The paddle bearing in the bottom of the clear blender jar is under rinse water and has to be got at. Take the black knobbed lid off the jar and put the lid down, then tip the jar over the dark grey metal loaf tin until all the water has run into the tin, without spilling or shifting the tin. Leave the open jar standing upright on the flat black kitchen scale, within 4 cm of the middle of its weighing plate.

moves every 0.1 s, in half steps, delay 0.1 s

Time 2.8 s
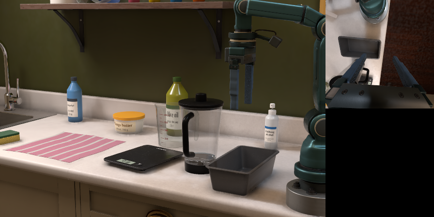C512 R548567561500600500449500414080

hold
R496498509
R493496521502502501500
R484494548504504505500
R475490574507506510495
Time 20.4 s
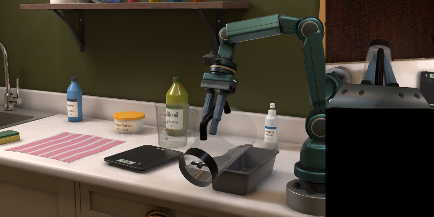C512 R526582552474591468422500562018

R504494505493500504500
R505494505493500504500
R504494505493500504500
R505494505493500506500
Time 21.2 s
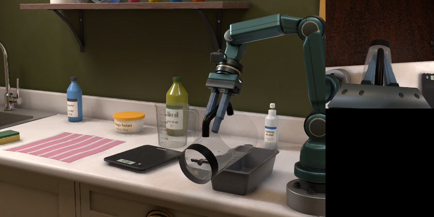C512 R528581554468586460422500562018

R504492505493500504500
R506492507493500506500
R506492507493500506500
R504492507493500506500
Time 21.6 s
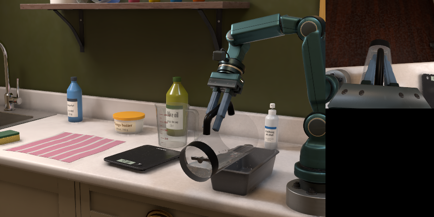C512 R528580555465583456422500562018

R504492507493500504500
R506492507493500504500
R506490507493500506500
R506490507493500506500
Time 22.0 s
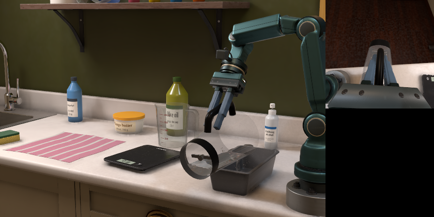C512 R529579556463580453422500562018

R506490507493500506500
R506492507493500504500
R506490507493500506500
R506490507493500506500
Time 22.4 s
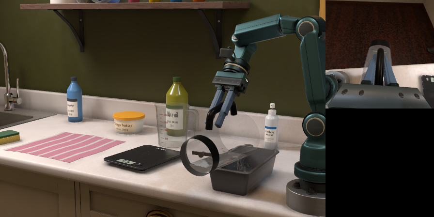C512 R530578557460576450422500562018

R507486509491502507500
R507486510490500507500
R510482514488500510500
R513480515486500510500
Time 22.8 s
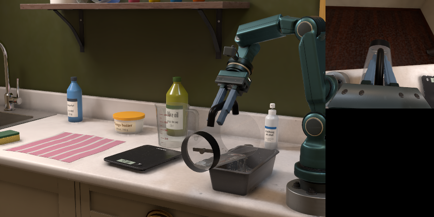C512 R531577558457572446422500563018

R516476518483500513500
R517474522482500516500
R518472526480500518500
R520472526478500517500
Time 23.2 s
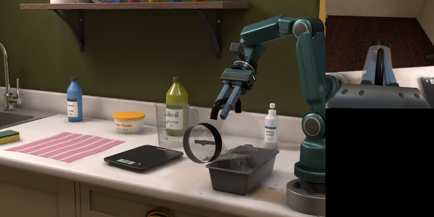C512 R533573561452564440422500562018

R520476526480500516500
R519480522481500514500
R516484518485500513500
R512488513490500507500
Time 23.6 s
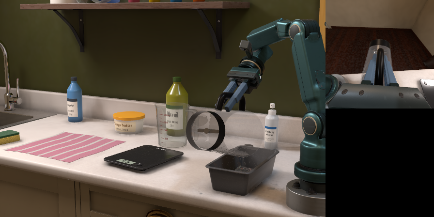C512 R537569566446551433422500562018

hold
R501496502497500503500
R500498500
hold
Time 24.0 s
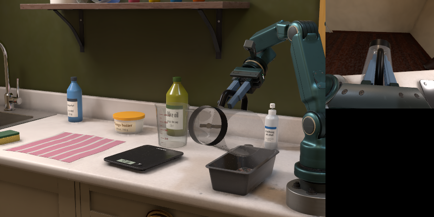C512 R538568567445546431422500562018

hold
hold
hold
R500498500498500501500
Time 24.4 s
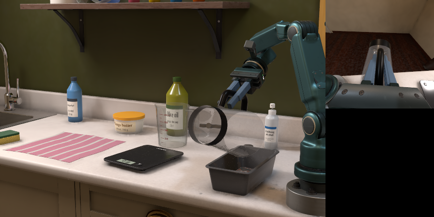C512 R538568567444546431422500562018

hold
hold
hold
hold
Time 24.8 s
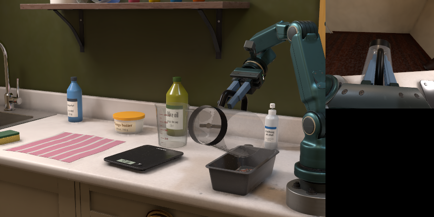C512 R538568567444545430422500562018

hold
hold
hold
hold
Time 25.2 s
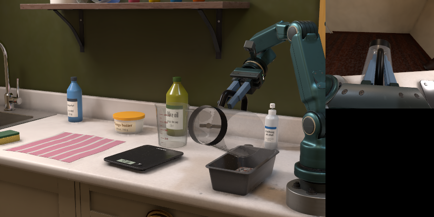C512 R538568567444545430422500562018

hold
hold
hold
hold
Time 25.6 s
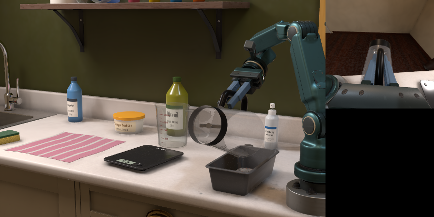C512 R538568567444545430422500562018

R496502495503500497500
R490508486510500493500
R480518474518500484500
R474528466526500480500
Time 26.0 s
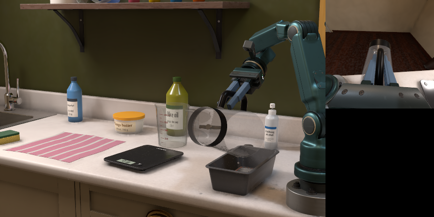C512 R537569566445548432422500562018

R470536461530500475500
R468540461534500474500
R471538463536500473500
R472534466534498474500
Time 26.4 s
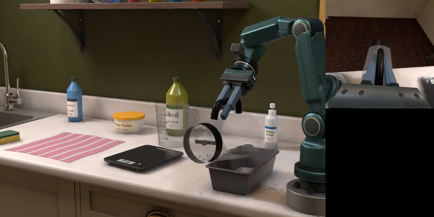C512 R533575560454567442422501562018

R472520475532494474500
R468506488530488475500
R455492504531480479500
R443486520531476485500
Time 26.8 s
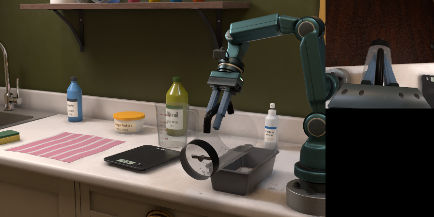C512 R528580555469584456420501560018

R439488534532472489500
R442494543533472491500
R450504550535474492500
R456512556537476492500
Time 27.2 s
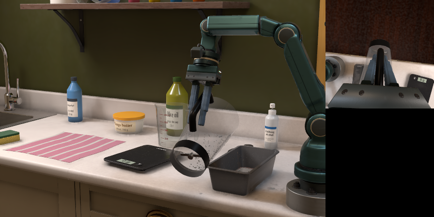C512 R519578559482593468412500548018

R463518560539476491500
R470522564538478489500
R475524565538478489500
R480524568539478491500
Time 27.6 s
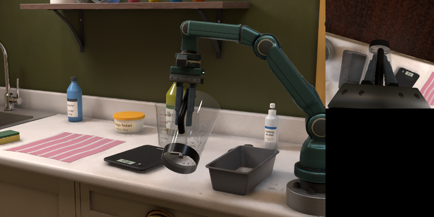C512 R511582570493599490405496532018

R480524570539478491500
R481522574541478491500
R478520577541478491500
R477518581542476492500
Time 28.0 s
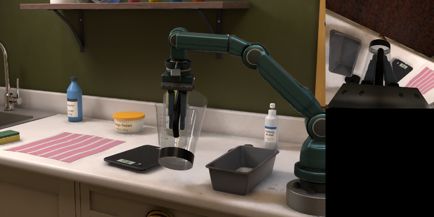C512 R508586582498599512402496518018

R474516586540476495500
R472514593540476495500
R469512598541478497500
R466508601543478498500
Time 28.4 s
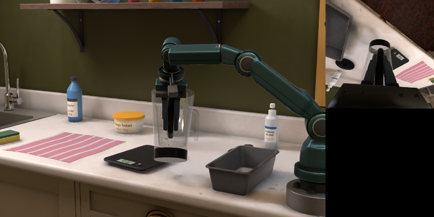C512 R504590597499594535400498504018

R465506605542478501500
R461506606540476503500
R461508605537474504500
R461508598533474505500
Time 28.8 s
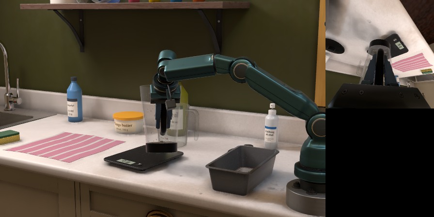C512 R498592614494583556401500490018

R468508580524478506500
R477506558516482504500
R486502533
R492498517
